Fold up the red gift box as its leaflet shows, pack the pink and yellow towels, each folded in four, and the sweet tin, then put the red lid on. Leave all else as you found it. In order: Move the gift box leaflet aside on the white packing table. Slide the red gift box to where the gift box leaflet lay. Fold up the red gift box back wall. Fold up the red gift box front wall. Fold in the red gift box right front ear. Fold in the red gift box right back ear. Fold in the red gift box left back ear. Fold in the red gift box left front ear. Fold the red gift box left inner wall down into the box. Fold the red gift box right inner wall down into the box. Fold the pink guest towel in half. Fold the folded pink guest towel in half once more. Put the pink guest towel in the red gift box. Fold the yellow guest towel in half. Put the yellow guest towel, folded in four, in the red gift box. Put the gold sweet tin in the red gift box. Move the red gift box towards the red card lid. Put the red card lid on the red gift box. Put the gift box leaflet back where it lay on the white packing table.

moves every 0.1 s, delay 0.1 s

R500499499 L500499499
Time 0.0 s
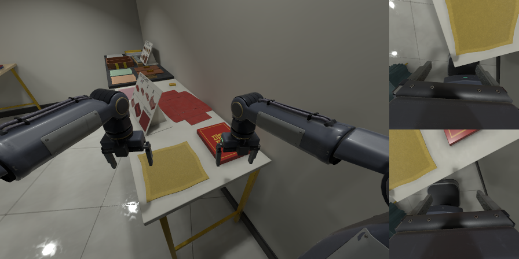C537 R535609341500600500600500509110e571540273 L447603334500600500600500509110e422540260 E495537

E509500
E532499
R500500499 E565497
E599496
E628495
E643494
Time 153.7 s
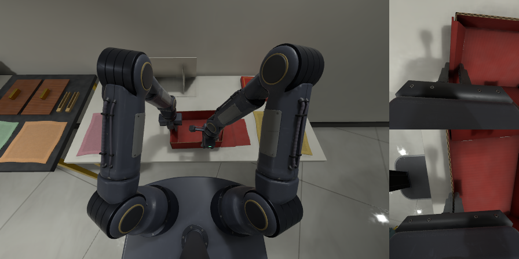C560 R509683333479598503496496600002e549554317 L469684355501600500600499504021e462556318 E500560

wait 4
L497502499500500502510
L499501499500500502506
L501501499
L502502500500501502511
L503504500
L502508499500500501507
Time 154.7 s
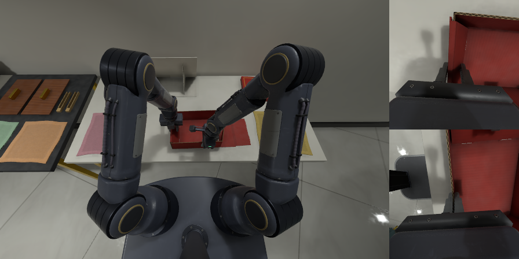C560 R509683333479598503496497600002e549554317 L470684355500600500600500503027e463557318 E500560

L503511499
L503513499500500500511
L502510499
L501507499
L501505499
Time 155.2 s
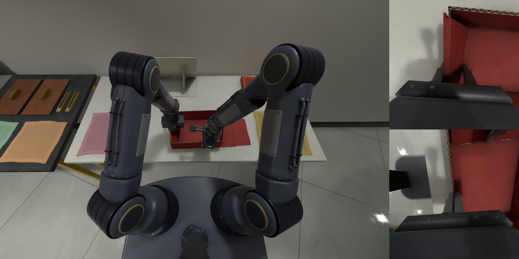C560 R510683333479598502496497600002e549554317 L471690355500600500600500503038e465560320 E500560

L500505499
L500503499
hold
hold
hold
L498500499500500500492
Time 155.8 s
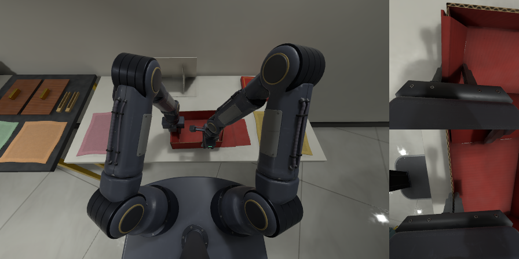C560 R510683333479598502496497600002e549554317 L471691355500600500600500503038e466562321 E500560

L497500499
L495500499
L495499499501500499500
L494499499
L494499499500500499492
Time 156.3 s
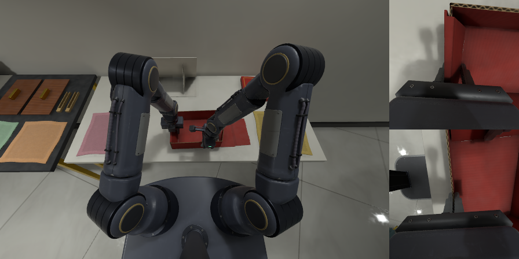C560 R509683333479598502495497600002e549554317 L470691355501600500600499503031e464562322 E500560

L495499500
L496500500500500501492
hold
L497500499500500502492
hold
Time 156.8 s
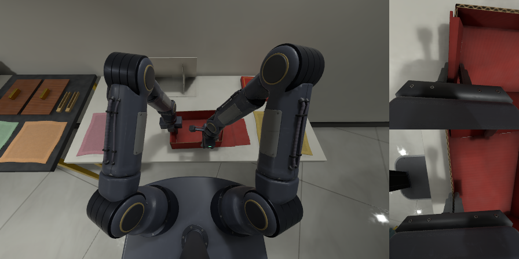C560 R509683333479598503496496600002e549554317 L469691355503600500600497504020e461561322 E500560

L498500499501501501492
L497500499
L498500499500500501494
hold
L500500499500500501496
